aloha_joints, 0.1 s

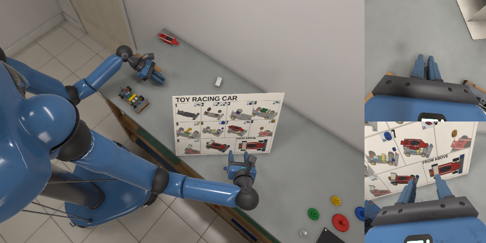R joints 64 29 83 59 -109 104, 459 -575 99, 67 47 -58, 57 -82 0, 50. L joints -16 14 99 35 -80 134, 561 -55 34, 30 -67 -68, -91 -41 0, 13. Torso joints 557. Base. Camera 113 -594 1002, 32 29 -90, 64 -76 -2
[-0.283, 0.245, 1.721, 0.605, -1.391, 2.346, 0.14, 1.113, 0.508, 1.452, 1.029, -1.907, 1.817, 0.54, 0.557, 0.000, 0.000, 0.000]

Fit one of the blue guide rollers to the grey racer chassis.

[-0.280, 0.210, 1.813, 0.664, -1.469, 2.312, 0.00, 1.113, 0.508, 1.453, 1.030, -1.908, 1.817, 0.54, 0.557, 0.000, 0.000, 0.000]
